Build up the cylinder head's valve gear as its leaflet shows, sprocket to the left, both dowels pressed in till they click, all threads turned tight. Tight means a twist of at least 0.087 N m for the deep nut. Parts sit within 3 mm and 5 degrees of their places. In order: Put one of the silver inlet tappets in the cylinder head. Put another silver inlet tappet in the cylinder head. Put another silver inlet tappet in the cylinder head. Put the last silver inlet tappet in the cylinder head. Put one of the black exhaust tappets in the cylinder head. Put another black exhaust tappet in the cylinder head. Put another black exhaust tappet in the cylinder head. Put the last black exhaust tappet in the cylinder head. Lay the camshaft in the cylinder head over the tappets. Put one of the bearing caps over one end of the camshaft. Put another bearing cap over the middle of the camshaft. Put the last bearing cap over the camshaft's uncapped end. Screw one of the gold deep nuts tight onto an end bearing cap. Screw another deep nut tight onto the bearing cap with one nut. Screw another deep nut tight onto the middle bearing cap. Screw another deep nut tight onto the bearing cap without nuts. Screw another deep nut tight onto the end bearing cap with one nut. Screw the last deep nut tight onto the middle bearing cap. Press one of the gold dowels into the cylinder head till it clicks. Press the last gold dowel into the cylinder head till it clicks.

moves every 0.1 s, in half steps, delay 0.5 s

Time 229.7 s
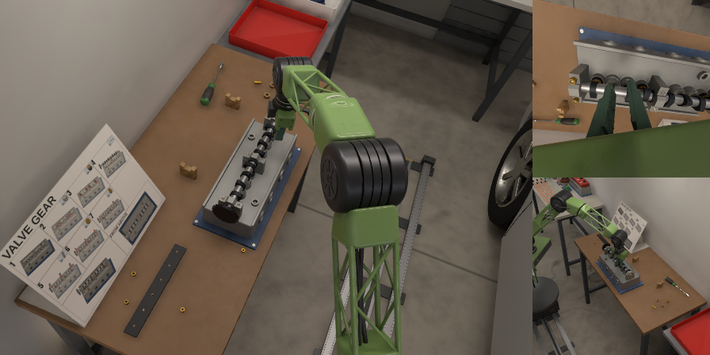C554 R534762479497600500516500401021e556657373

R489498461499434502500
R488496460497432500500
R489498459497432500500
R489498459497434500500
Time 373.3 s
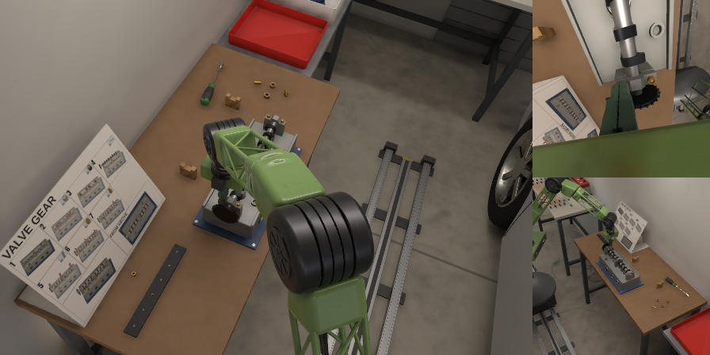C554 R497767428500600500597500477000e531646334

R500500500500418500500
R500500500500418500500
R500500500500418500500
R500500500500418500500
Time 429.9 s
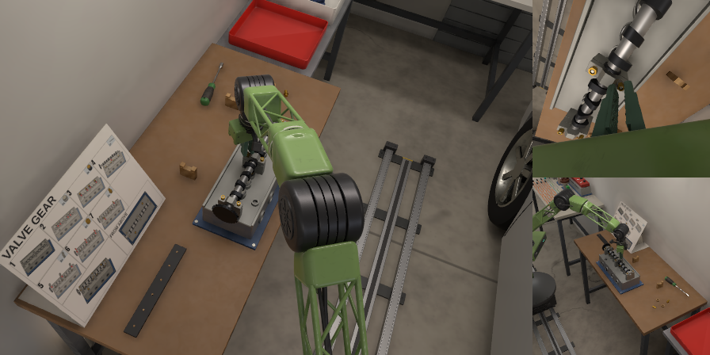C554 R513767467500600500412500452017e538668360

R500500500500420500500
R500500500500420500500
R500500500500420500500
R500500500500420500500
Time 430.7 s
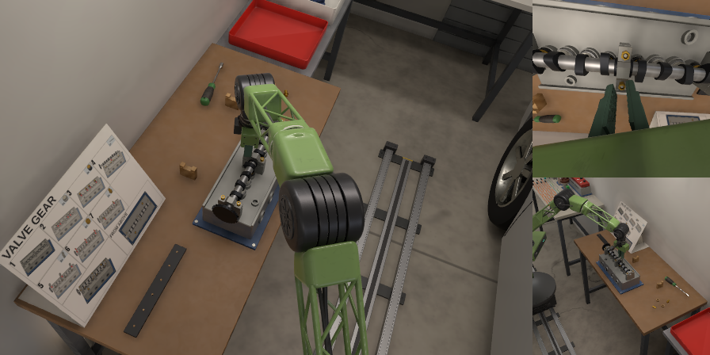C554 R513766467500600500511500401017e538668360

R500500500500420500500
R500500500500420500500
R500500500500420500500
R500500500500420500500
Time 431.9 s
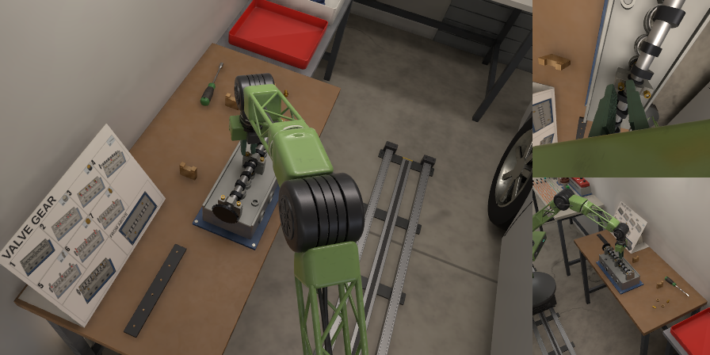C554 R513766467500600500593500536017e538667360

R500500500500420500500
R500498500500420500500
R500500500500434500500
R500500500500466500500
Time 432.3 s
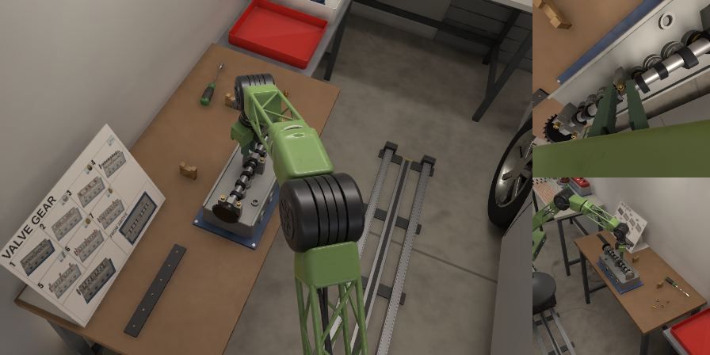C554 R513766467500600500556500583017e538667360

hold
R500500500
hold
hold
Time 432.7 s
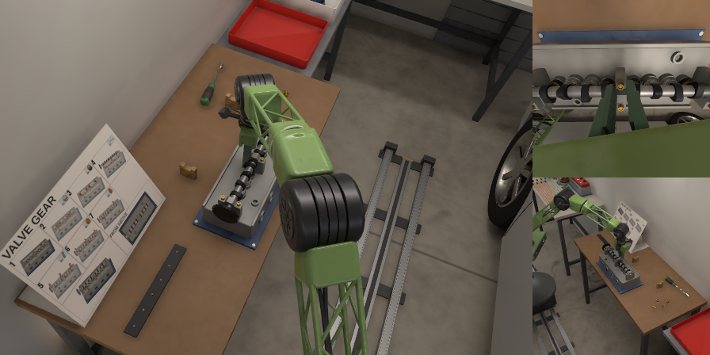C554 R513766467500600500501500600017e538667360

hold
R500500497
R500500497500494500483
R498500499500466500500
R500500500500436500500
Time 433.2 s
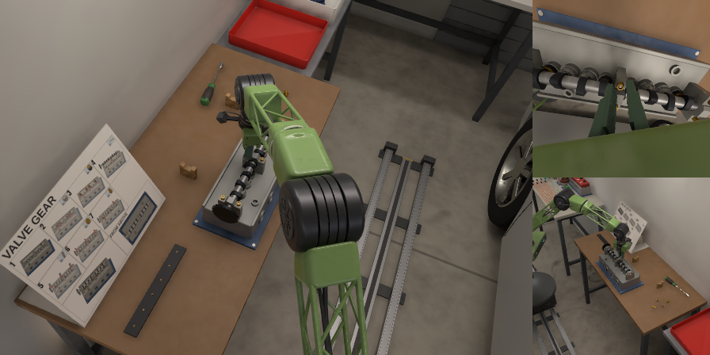C554 R513766467500600500492500600017e538667360

R500500500500422500500
R500500500500420500500
R500502500500424500500
R500508500500448500500
R500514500
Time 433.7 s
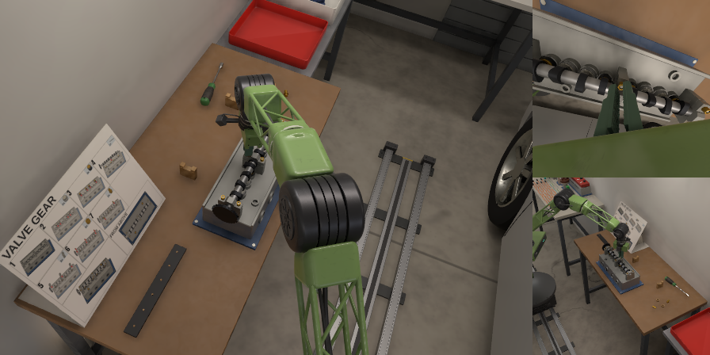C554 R513767467500600500468500595000e538667360

R500512500500524500500
R500506500500562500500
R500508500500580500500
R500508500500584500500
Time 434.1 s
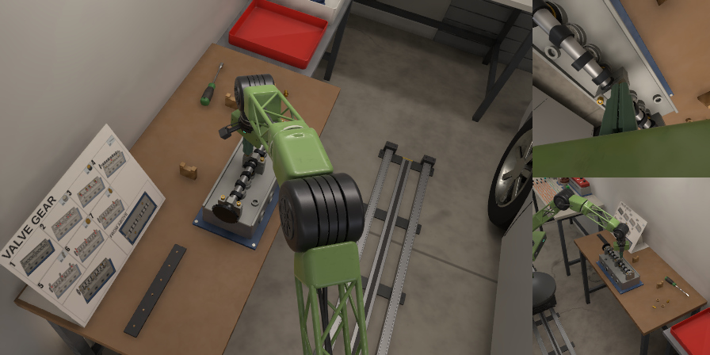C554 R513767467500600500425500566000e538667360

R500508500500584500500
R500508500500584500500
R500510500498584499500
R500510500498584499500
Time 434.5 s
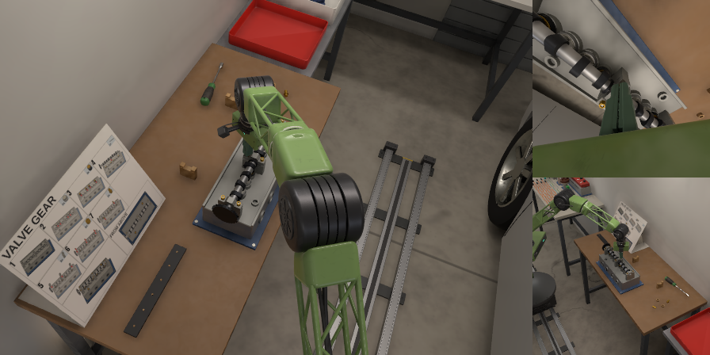C554 R513768467500600500452500588000e538667360

R500510500500584500500
R500510500500584500500
R500512500499584502500
R500512500499584502500
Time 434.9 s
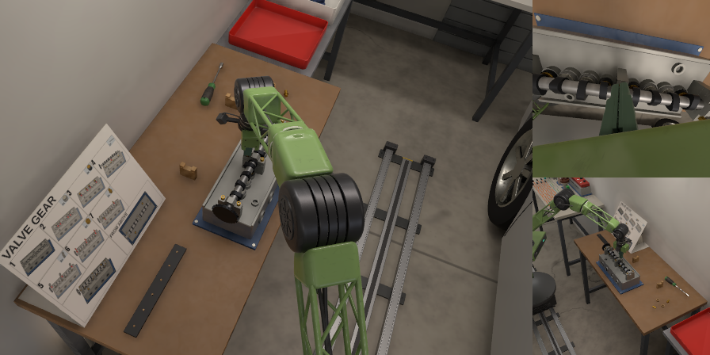C554 R513768467500600500512500599000e538668360

R503512500500584500500
R503512500498584499500
R501512498498584499500
R501512498500584500500
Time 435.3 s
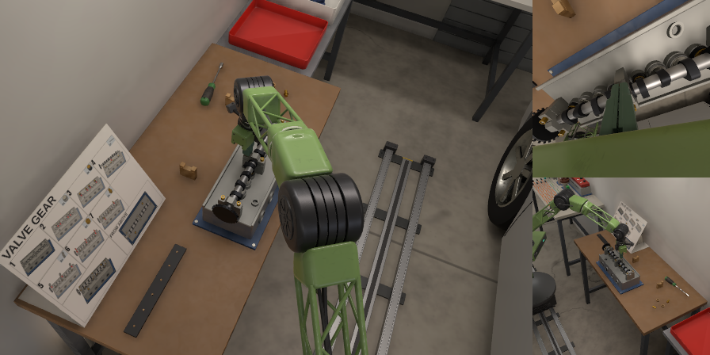C554 R513768467500600500568500574000e538668360

R501512498500584500500
R501512498497584500500
R500512500497584500500
R500512500500584500500
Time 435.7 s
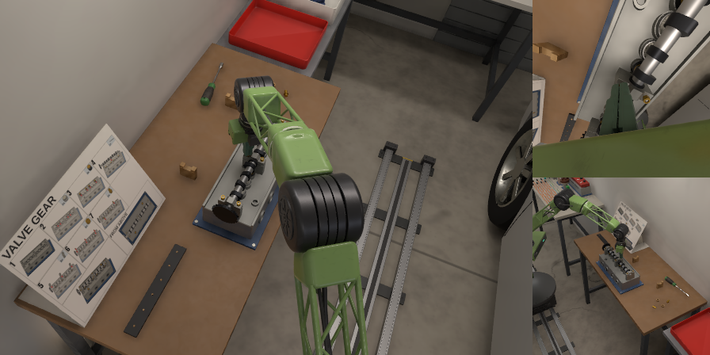C554 R513768467500600500598500521000e538668360

R500512500500584500500
R500512500500584500500
R500512500500584500500
R500512500500584500500
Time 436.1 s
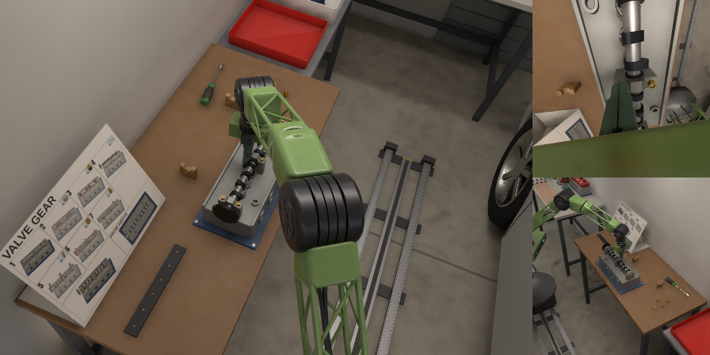C554 R513768467500600500592500460000e538668360

R499512502499584502500
R497512500499582502500
R497512500500556500500
R497512500500524500500
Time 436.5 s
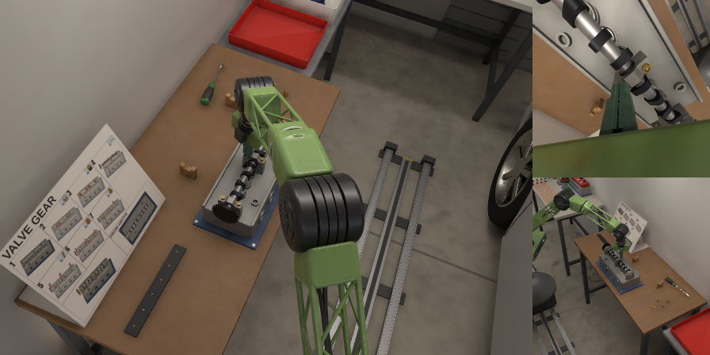C554 R513768467500600500551500414000e538667360

hold
hold
R497502500
R496492499500500500512
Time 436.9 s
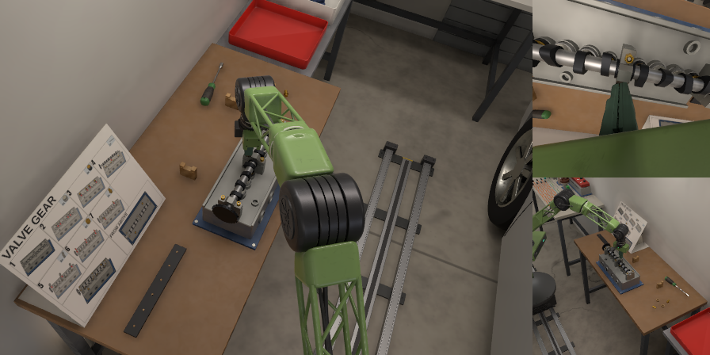C554 R513768467500600500500500400000e538668360

R492488501
R489490501
hold
hold
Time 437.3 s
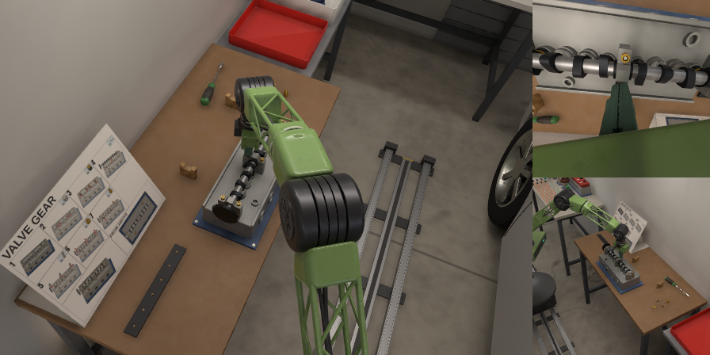C554 R513768467500600500497500400000e538668360

hold
hold
hold
R500504500500504500497
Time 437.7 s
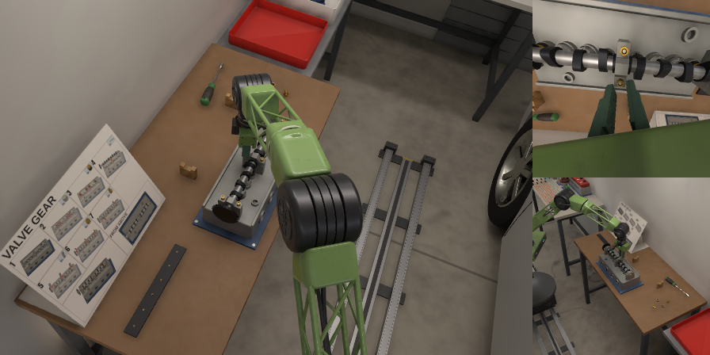C554 R511766467500600500498500400018e537668360

R500508500500508500497
R500512500500510500500
R500510500500510500485
hold
hold
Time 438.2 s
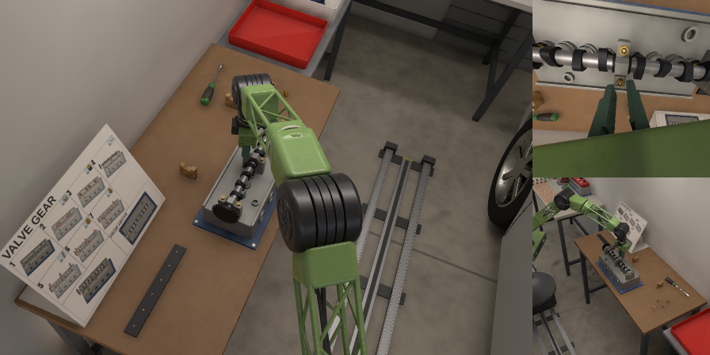C554 R511767467500600500496500400018e537668360

hold
R500500500500516500500
R500500500500534500500
R502500501500540500500
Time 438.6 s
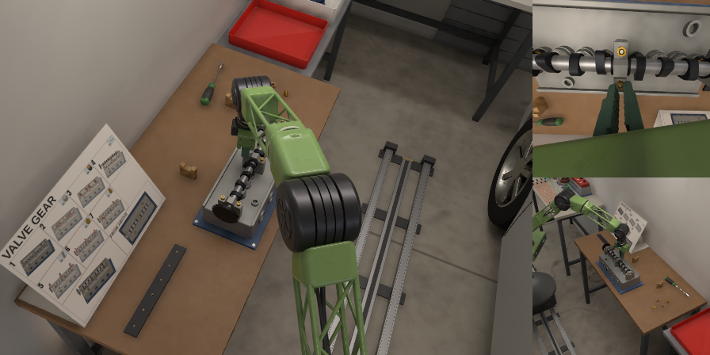C554 R511768467500600500490500400010e537668360

R502500501500540500500
R502500501500540500500
R502500501500540500500
R502500501500540500500
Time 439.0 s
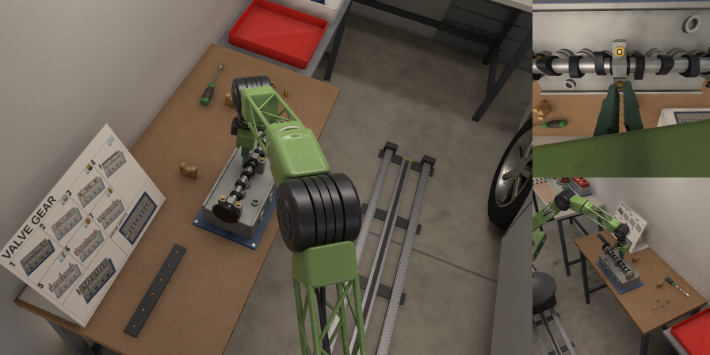C554 R511768467500600500478500402009e537668361

R502500501500540500500
R502500501500542500500
R502500501500542500500
R502500501500540500500
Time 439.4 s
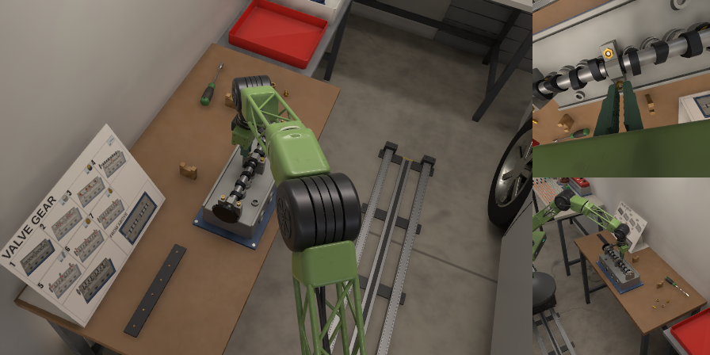C554 R511768467500600500451500413009e537669361

R502500501500538500500
R502500501500524500500
hold
hold
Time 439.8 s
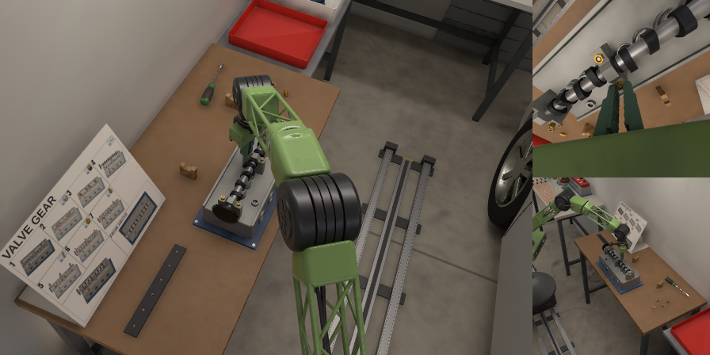C554 R512768468500600500428500431010e537669361

R500500500500502500510
R500498500500502500507
hold
hold
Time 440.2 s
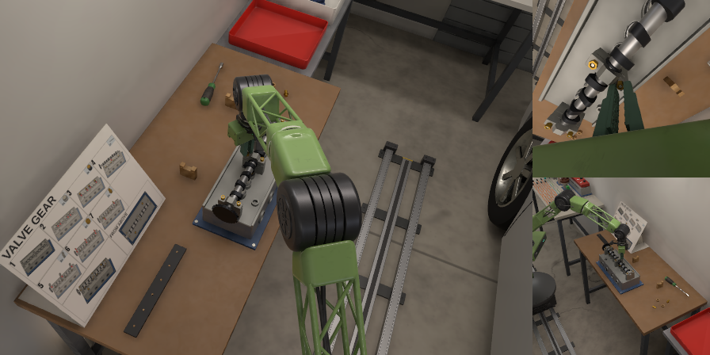C554 R512768468500600500417500444010e538669361

hold
hold
R500500500
hold
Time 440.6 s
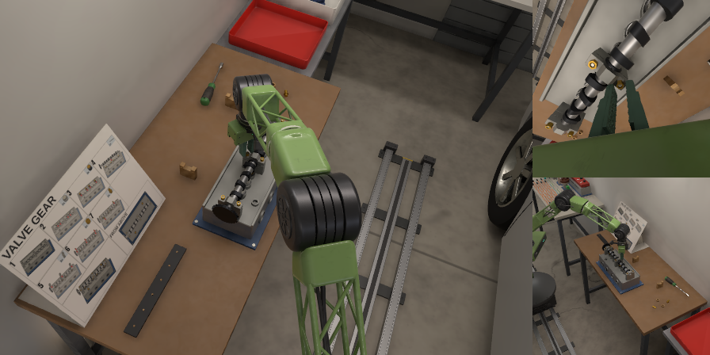C554 R512768468500600500416500445017e538669361

hold
R500488500
R500476500
R500468500
R499470502
R500482500
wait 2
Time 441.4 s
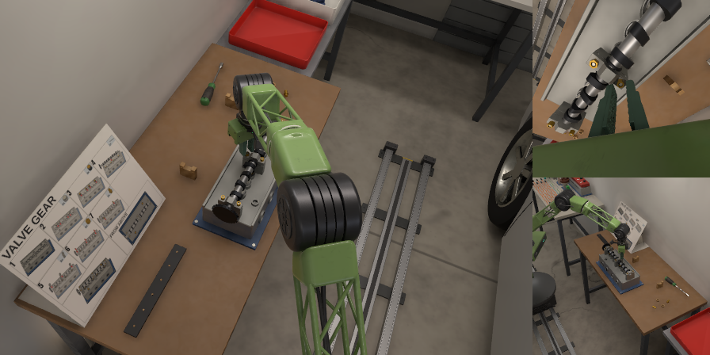C554 R512765468500600500416500445017e538668361

hold
hold
B501498500
B504494500
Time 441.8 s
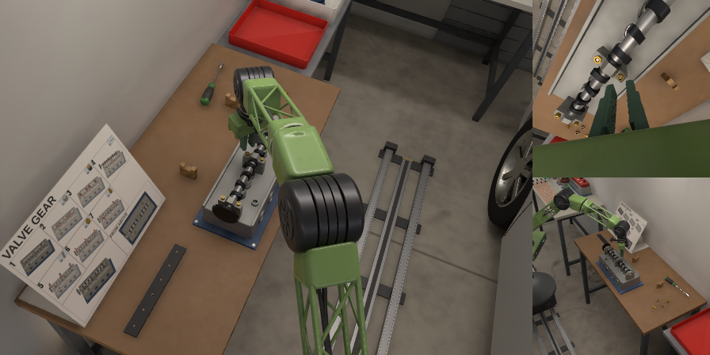C554 R512761468500600500416500445017e538667360

B509489500
B513483500
B516476500
B521471500
B525466500
B528461500
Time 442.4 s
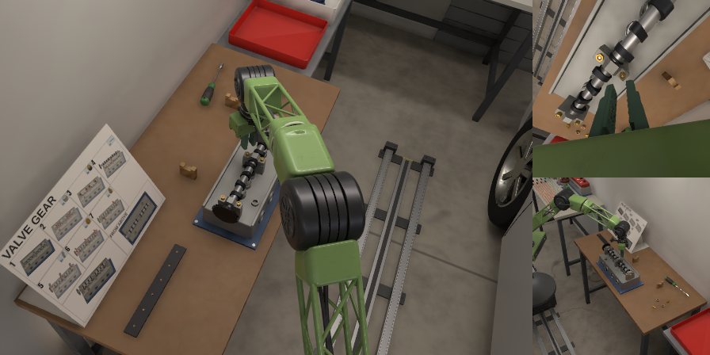C554 R513761471500600500416500445017e539667362

B532457500
B534453501
B536450501
B538447500
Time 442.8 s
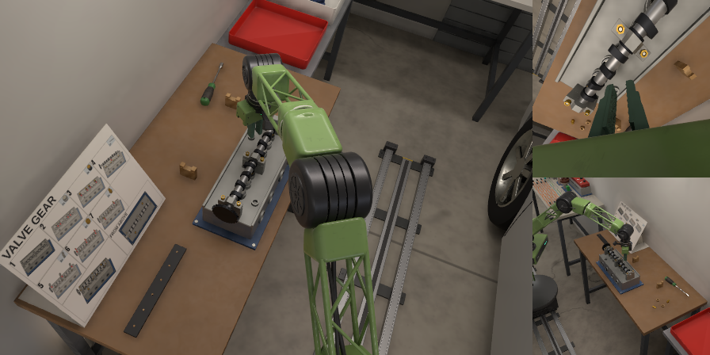C554 R518762484500600500417500445017e545667376

B540445500
B542443500
B542442501
B542442501
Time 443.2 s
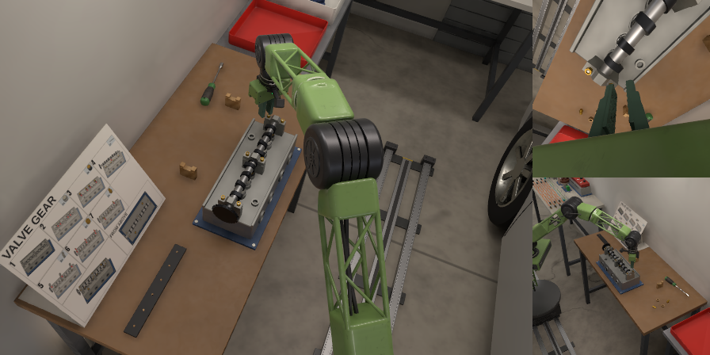C554 R528761507500600500417500445017e554667399

B542442500
B541443500
B540444500
B539446501
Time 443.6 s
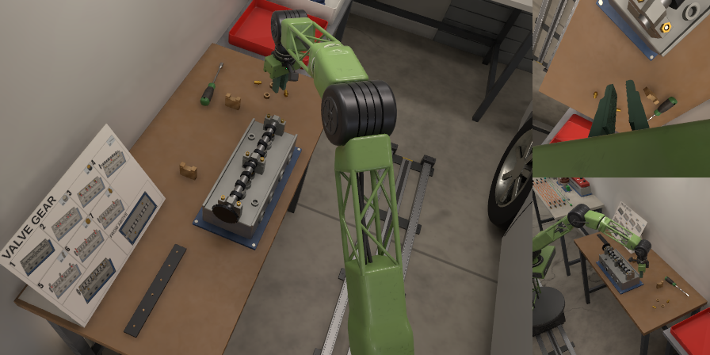C554 R539761536500600500417500445017e565667427

B537449501
B534453500
B531456500
B528460500
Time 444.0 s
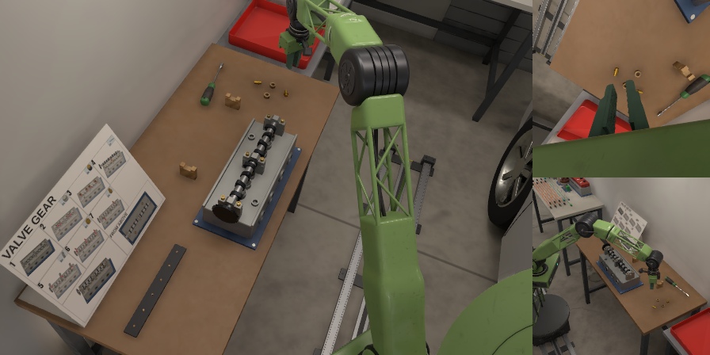C554 R551761564500600500417500445017e577667456

B526465500
B522471500
B517476500
B513481500
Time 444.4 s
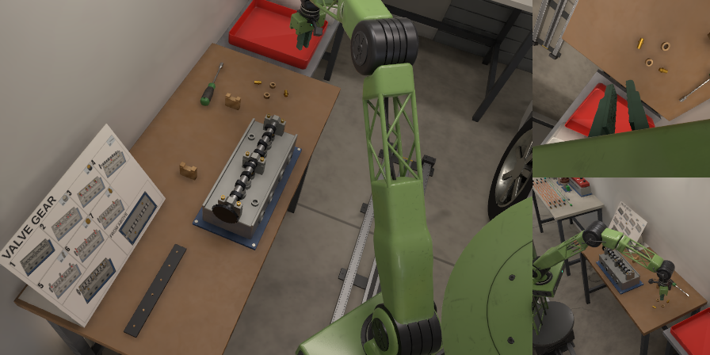C554 R560761588500600500417500445017e587667480

B509487500
B505493500
hold
hold
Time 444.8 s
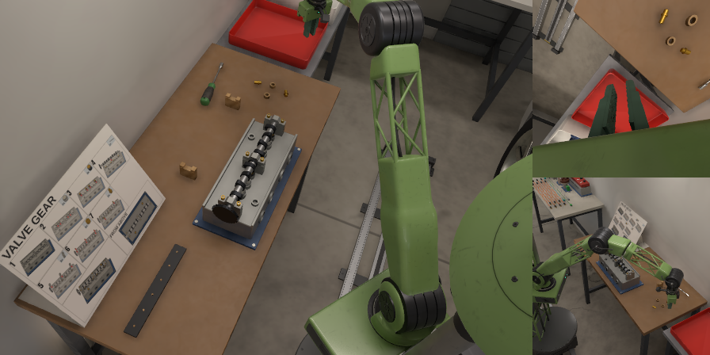C554 R567761604500600500417500445017e593667495

hold
hold
hold
R500500500500498500504
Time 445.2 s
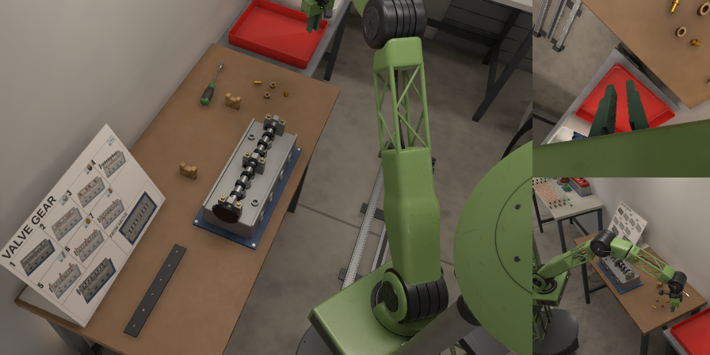C554 R568761607500600500417500445017e595667499

R498502499502494501500
R495506496503486502500
R493510492506478505500
R487518490509464507500
R484522485510452510500
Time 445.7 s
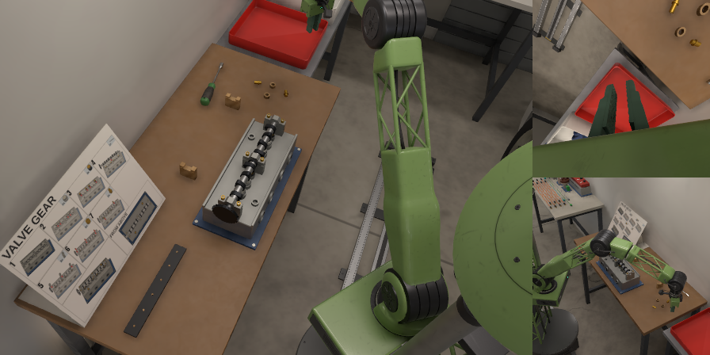C554 R568761607500600500417500444018e595667499

R478526483510444513500
R478526480511440516500
R477526477508438519500
R478528476507438521500
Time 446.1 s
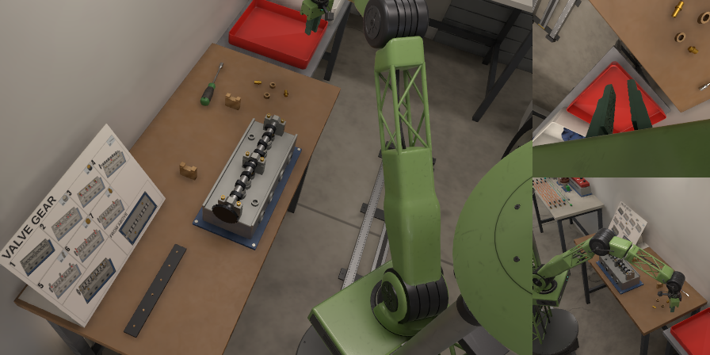C554 R567764606496600504428500431021e595664497

R478528476504438521500
R478526473502438520500
R478528473500436520500
R479528468497436520500
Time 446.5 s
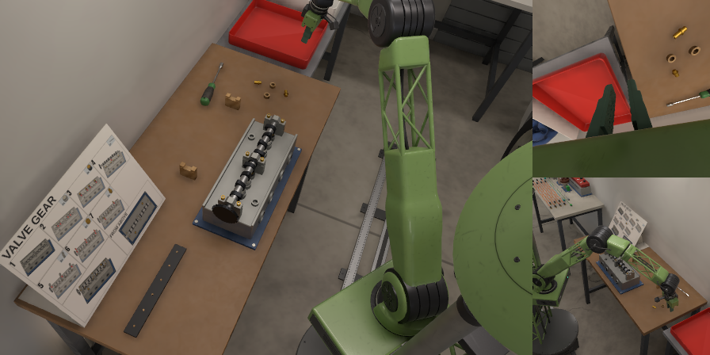C554 R562770601482598507465500406021e597661494

R479528468494436521500
R479528466491434521500
R483528466488434519500
R484528465486434517500
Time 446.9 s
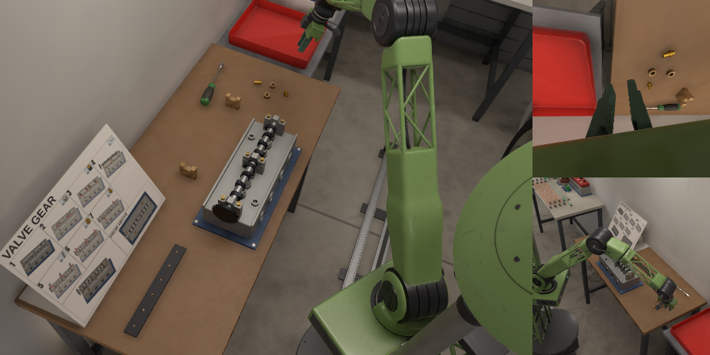C554 R557775595467594497511500401021e599664497

R487526465486434515500
R487528465483436512500
R490526464481436511500
R493528467481436508500
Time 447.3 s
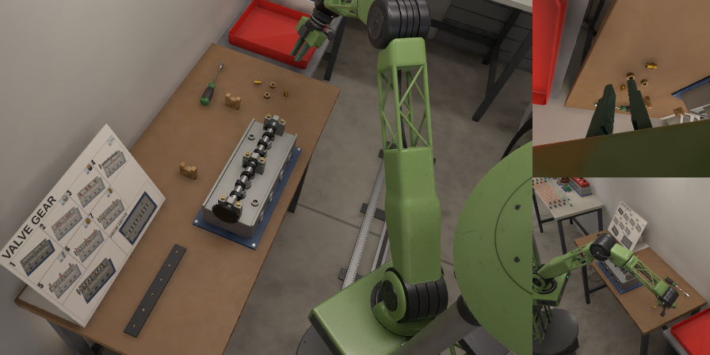C554 R553782588461588473557500418021e598673505

R496524469481440505500
R495522474482444504500
R499518482486456502500
R498512486488468499500
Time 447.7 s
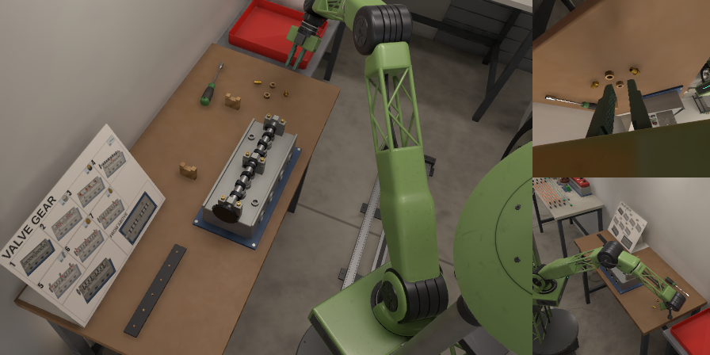C554 R550787581472580447589501454021e592686513

R502508491493480499500
R501504496496490499500
R500500497498496499500
R498502499
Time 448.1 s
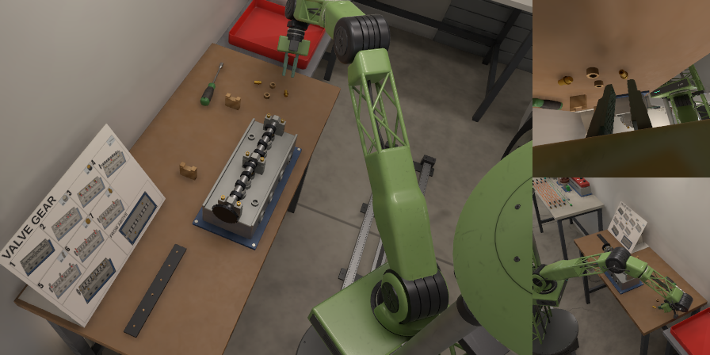C554 R549792575494572431600501493021e583698518

hold
hold
hold
hold
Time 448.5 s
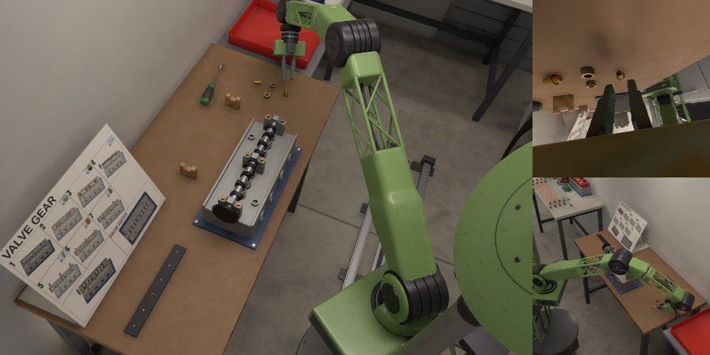C554 R549793574502570428600500502021e580701519

hold
hold
R498500499
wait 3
R501508493
R501514486
